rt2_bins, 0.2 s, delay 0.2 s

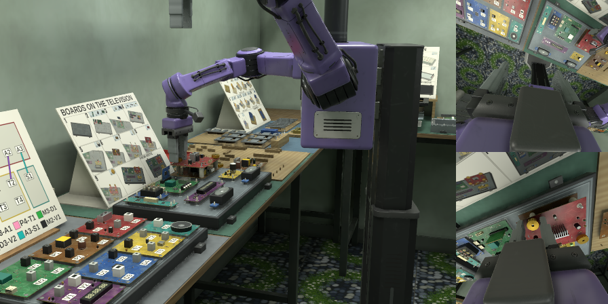R 495 -158 893, 0 0 -100, -40 -91 0, 33. L 407 196 1287, 0 0 -100, 0 -100 0, 94. Base. Camera 133 1513 1275, 12 -97 -21, -99 -13 1

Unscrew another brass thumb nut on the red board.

0 128 128 128 128 128 97 165 128 128 128 128 128 128 0 128 128 128
